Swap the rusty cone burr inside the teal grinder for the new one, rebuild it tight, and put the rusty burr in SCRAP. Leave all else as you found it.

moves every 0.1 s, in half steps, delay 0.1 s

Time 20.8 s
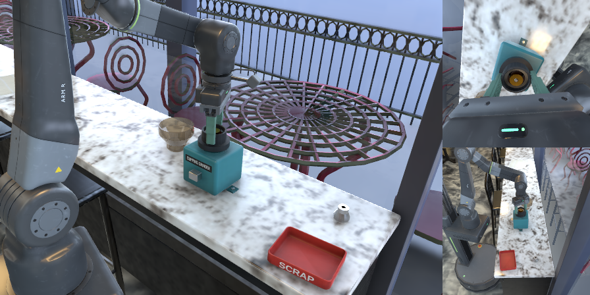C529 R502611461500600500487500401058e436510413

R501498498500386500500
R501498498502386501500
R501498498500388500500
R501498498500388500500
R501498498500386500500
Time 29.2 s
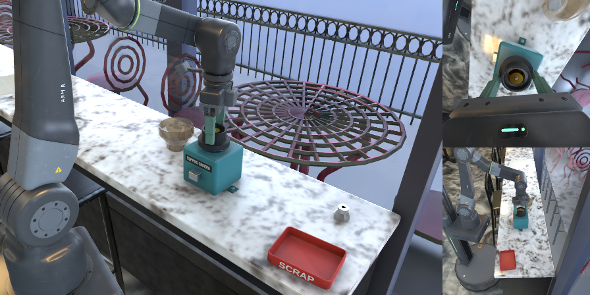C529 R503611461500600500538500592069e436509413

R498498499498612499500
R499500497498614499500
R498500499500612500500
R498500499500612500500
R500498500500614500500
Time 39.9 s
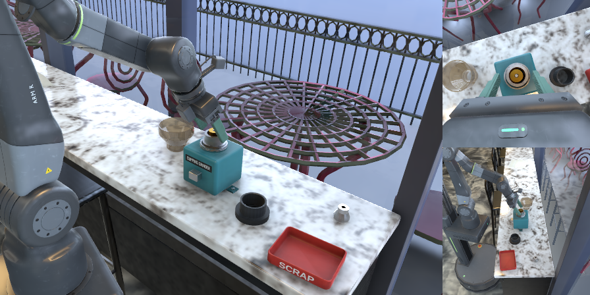C529 R502610462538587531563500423070e421507396

R500504500500500500460
hold
hold
R500500500500500500460
R500500500500500500490
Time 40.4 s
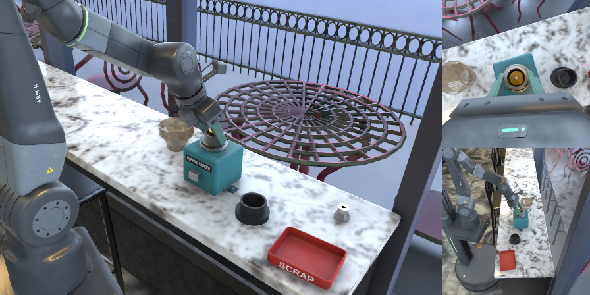C529 R503612462538587531563500422048e422507397

R501500498500500500490
R501500498500500500490
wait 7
R502500501
hold
hold
hold
R500484500
R500468500
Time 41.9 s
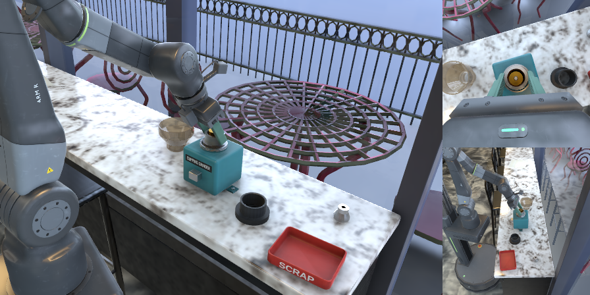C529 R503612462538587531563500422048e422507398

R500452500
R498444499
R498448499
R498458499
R487472502503502499500
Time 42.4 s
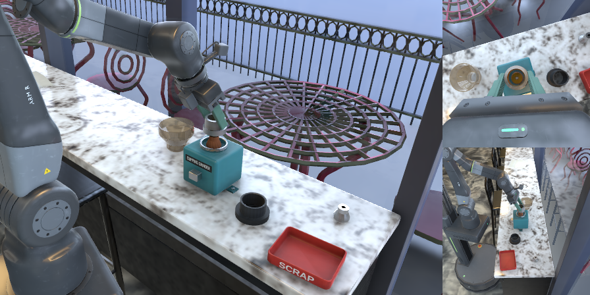C529 R503601462538587531563500422048e418507392

R469486505501506498500
R444500510500508500500
R426514514500510500500
R413528516500514500500
R410542518502514501500
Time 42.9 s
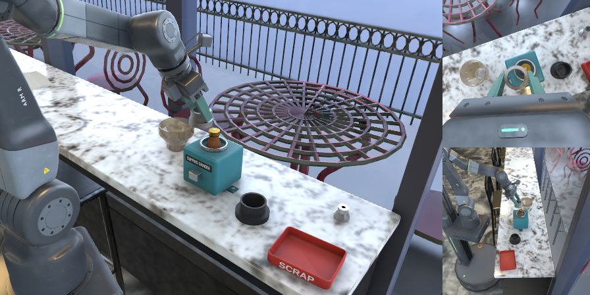C529 R492598464540587528558500419048e414508385

R417556516502514501500
R424568514499514502500
R438580512499514502500
R451586509501514503500
R468584507501514503500
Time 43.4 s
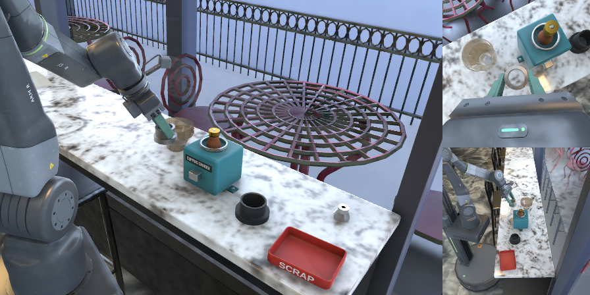C529 R471614468544587523547499412048e419507388

R482578503500512500500
R492566499500508500500
R497552497
R499538496
R501526498500502500500
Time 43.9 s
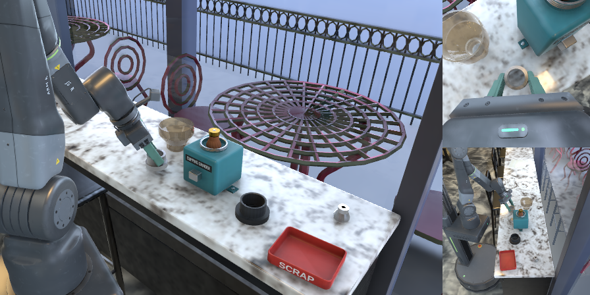C529 R466633469546587519539500408048e423508409

R501512498
hold
hold
R501502498500500500522
hold
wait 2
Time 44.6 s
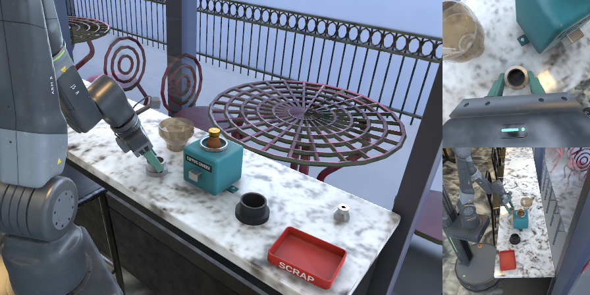C529 R466637469546587519538500408048e424508414

hold
hold
R500498500
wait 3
R491480495
R482462492500500500476
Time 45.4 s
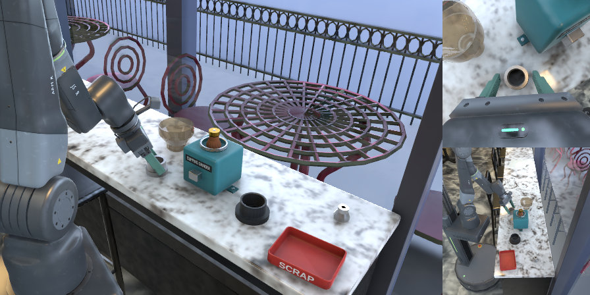C529 R466637469546587519538500408070e424509414

R478452489503504503500
R483454488504512506500
R499452489512534514500
R520452492522556524500
R538448493526576529500
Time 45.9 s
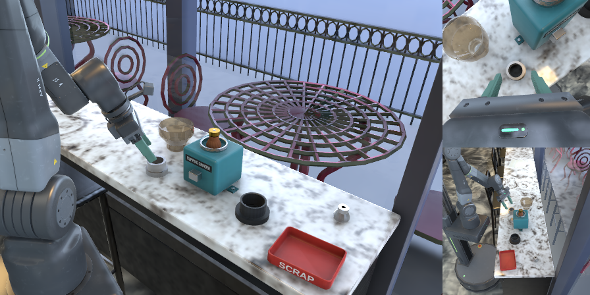C529 R463625466543588518527506404053e421507396

R547446492528588532500
R551448493526592531500
R555450492522594530500
R559454492518596529500
R561456492516596528500
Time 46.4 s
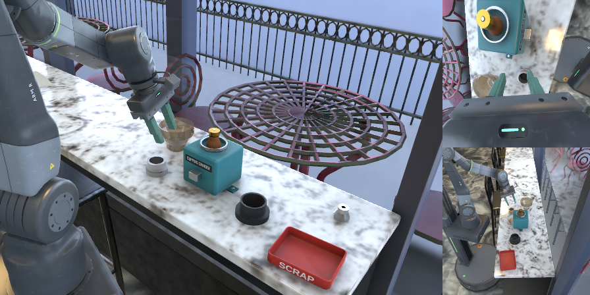C529 R475612464528595512447525419046e419507391

R564462491512598527500
R568468492507598525500
R569478493503596522500
R568484492502592520500
R557494491499578516500
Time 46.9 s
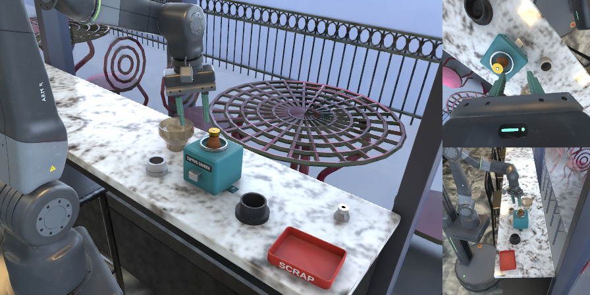C529 R492602463510599504401510496046e425507402

R544506493498562514500
R525520495498540508500
R509530497497520501500
R501532498
R499530497500502500460
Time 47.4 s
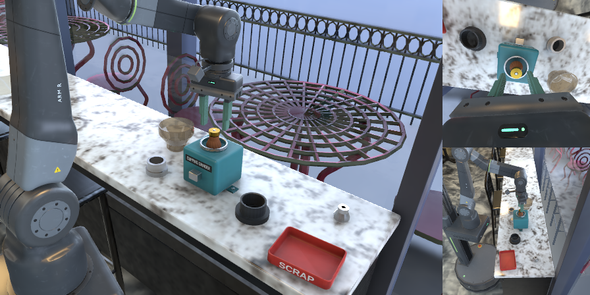C529 R502605461500600500410500544046e434509411

R500518500500500500460
R501506498500500500460
R498498499500500500467
hold
hold
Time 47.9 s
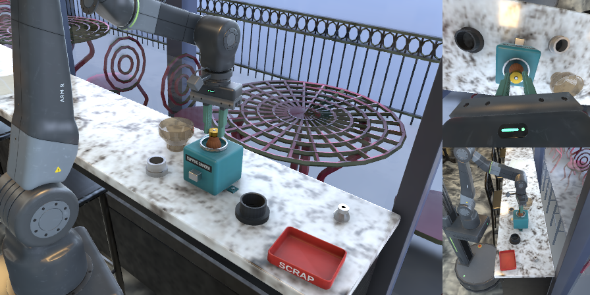C529 R502609462500600500411500545025e436509412

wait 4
R501498498500452500500
R501498498500406500500
R501498498500388500500
R501498498500388500500
R501498498500386500500
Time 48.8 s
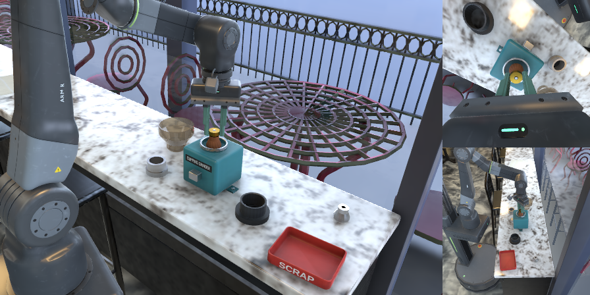C529 R502609462500600500400500492025e436509412

R501498498502386501500
R501498498502386501500
R503498499500386500500
R503498499500386500500
R503498499500386500500
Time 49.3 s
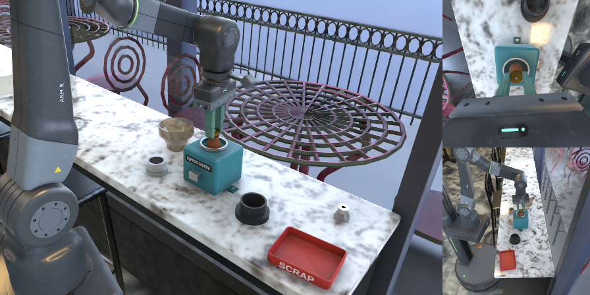C529 R502609461500600500456500410025e436509412

R503498499500386500500
R503498499500386500500
R503498499500386500500
R502498501500386500500
R502498501500386500500
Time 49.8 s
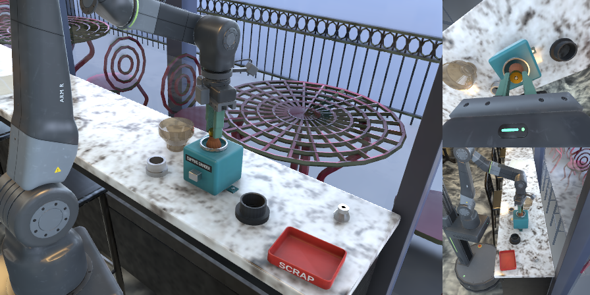C529 R502609461500600500556500417025e436509412

R502498501500386500500
R502498501502386501500
R502498501502386501500
R502498501500386500500
R500498500500386500500
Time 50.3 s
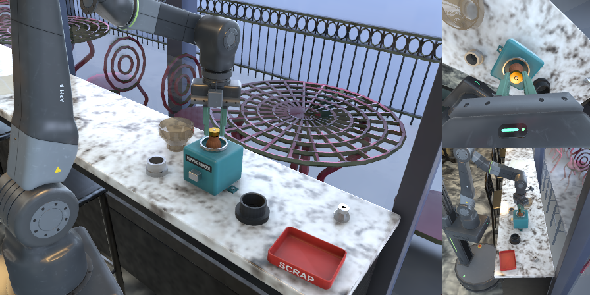C529 R502609461500600500600500506025e436509412

R500498500502386501500
R500498500502386501500
R500498500500386500500
R500498500500394500500
R500498500500434500500
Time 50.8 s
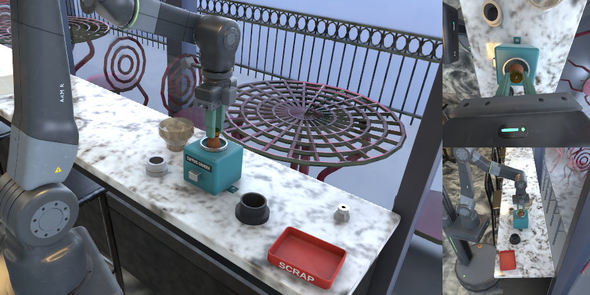C529 R502609461500600500544500590025e436509412

R500498500500474500500
hold
hold
R500498500500502500511
hold
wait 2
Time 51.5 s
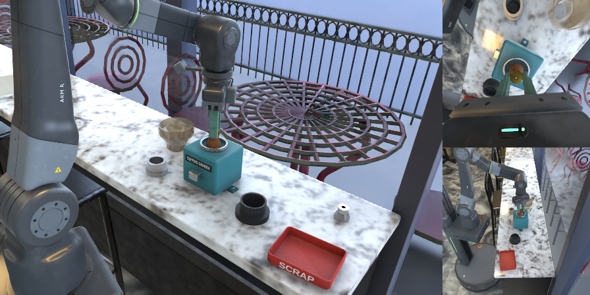C529 R502609461500600500516500599025e436509412

hold
R499500497500500500500
R499500497500508500500
R498500499500546500500
R498500499500588500500
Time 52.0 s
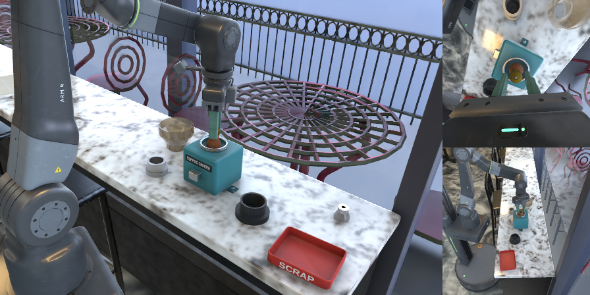C529 R502609461500600500518500598036e436509412

R498498499500608500500
R499498497500612500500
R499498497500614500500
R498500499500614500500
R498500499500612500500
